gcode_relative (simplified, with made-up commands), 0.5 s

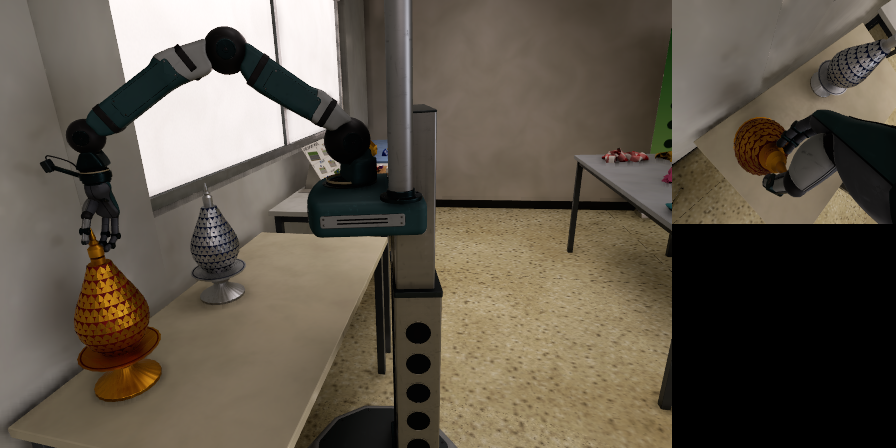R 633 209 371, 3 60 -80, -3 -80 -60, 44, tips 15 18 124, 24 76 126, 6 76 126. Base. Camera -9 1052 677, 10 -94 -31, -99 -8 -6

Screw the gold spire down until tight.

G91 G1 X4.4 Y3.7 Z0.0 A-0.3 B0.3 C60.3 S43.9
